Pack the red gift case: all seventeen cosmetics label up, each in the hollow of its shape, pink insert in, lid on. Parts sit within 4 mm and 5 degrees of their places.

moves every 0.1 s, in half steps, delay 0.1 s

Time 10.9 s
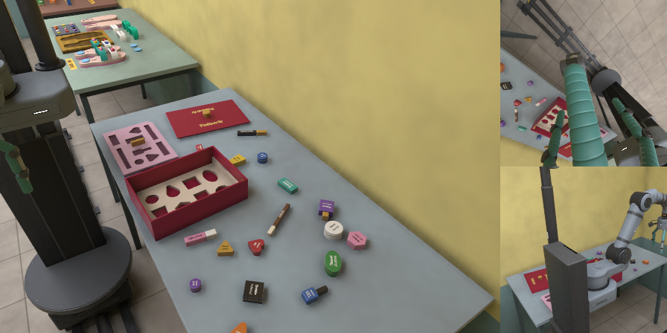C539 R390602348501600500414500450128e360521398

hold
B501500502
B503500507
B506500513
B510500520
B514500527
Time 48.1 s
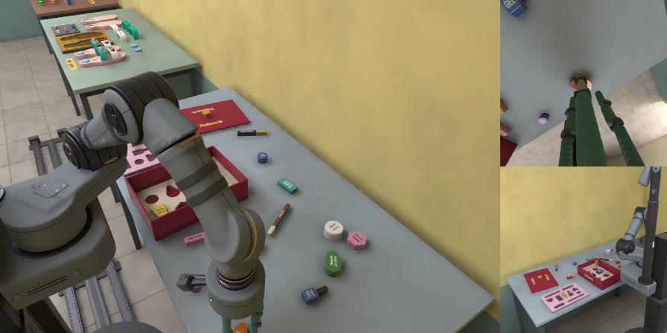C539 R496674330500600500560500420052e461564362

R501526498
R501526498
R499522498
R500516500500500500483
hold
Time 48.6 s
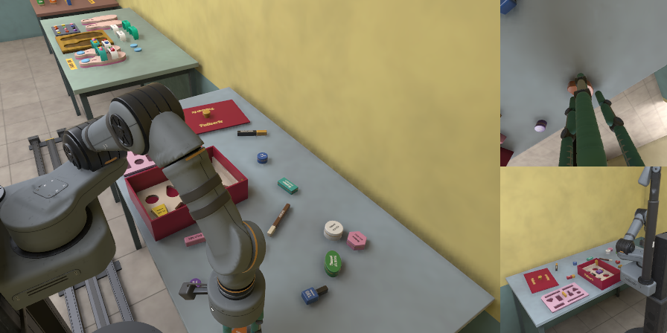C539 R496680330500600500560500420052e463568360

hold
hold
hold
hold
R500498500
R500486500500500500494
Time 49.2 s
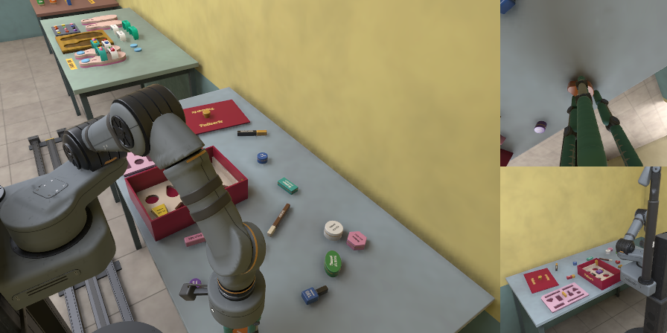C539 R496681330500600500560500420039e463568359

R497470505
R489450520500498500500
R479438542500494500500e459458544
R465438571500488500500
R452446596501482502500
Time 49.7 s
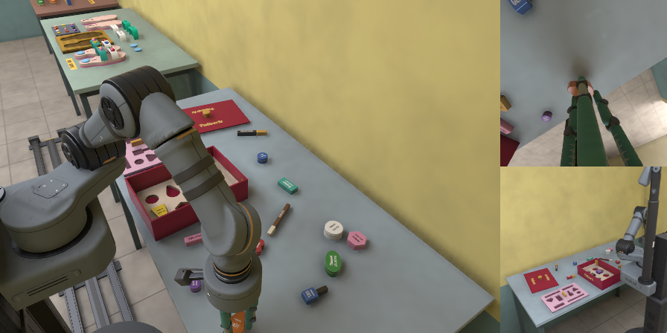C539 R494671334501600500561500421039e458562365

R446456611501476502500
R442468618501470502500
R439476623501466504500
R439482623501464504500
R439486623502462501500
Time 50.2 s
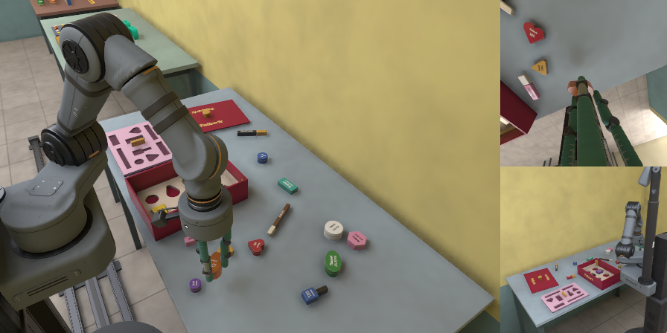C539 R480660364501600499578499438039e439549385

R438488626502462501500
R440492625502462501500
R440494625501460502500
R440496625501460502500
R440498625502462501500
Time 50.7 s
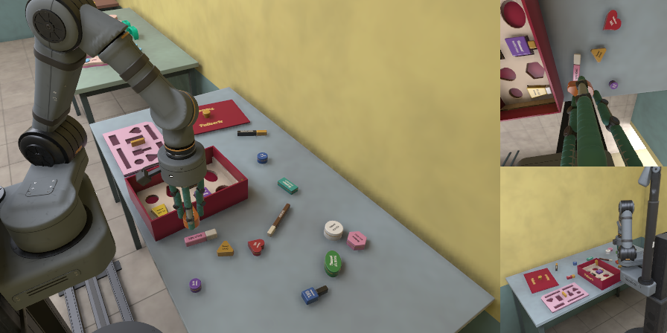C539 R464657397501600499595499469039e421543401

R440504625502466501500e455504539
R442510624502468501500e464512540
R443524620502472501500
R448542610502478501500
R459560586502486501500
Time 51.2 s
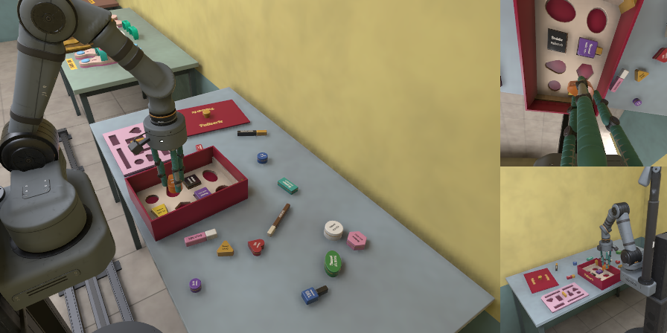C539 R448659430500600499600500500039e411544413

R474568558504490501500
R488556529
R499538511
R502520501
hold
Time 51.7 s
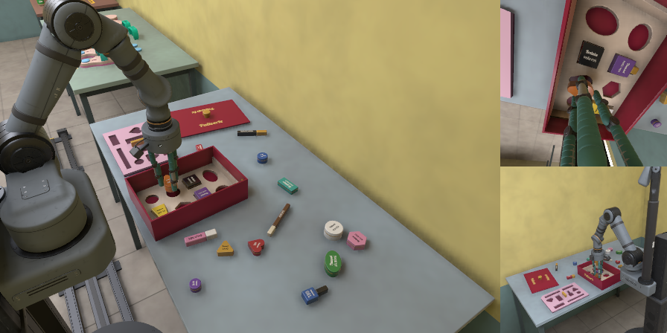C539 R442674444499600500600501508039e415552424

hold
hold
hold
R501502502
R502506501
R502508501
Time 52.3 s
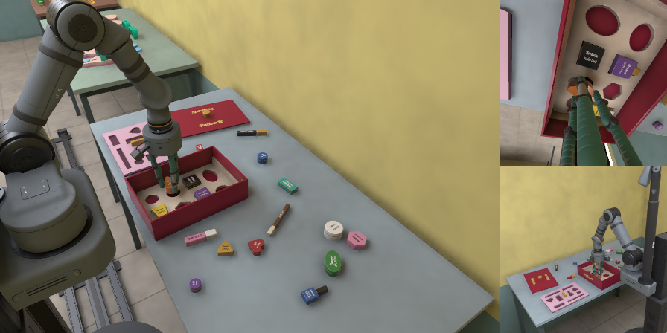C539 R442675444500600500600500508039e416552424

R502510501501502498500
R502510499
R499508498
R500508500
R500510500
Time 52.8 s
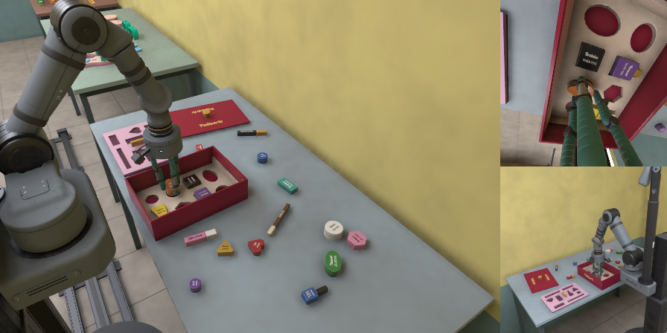C539 R442677444501600501600499507039e417553425

R500510500
R500508500
R500506500
hold
hold
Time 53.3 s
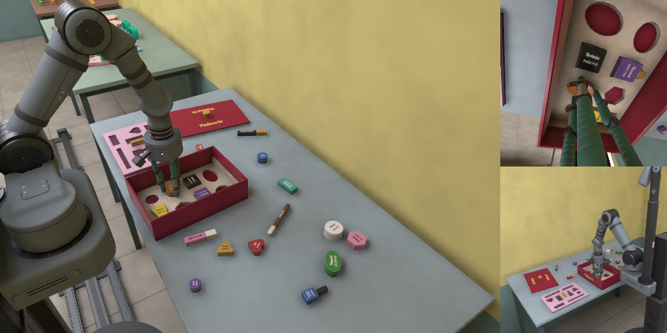C539 R442679444501600501600499507039e418555426

hold
R500500500500500500510
hold
hold
hold
hold
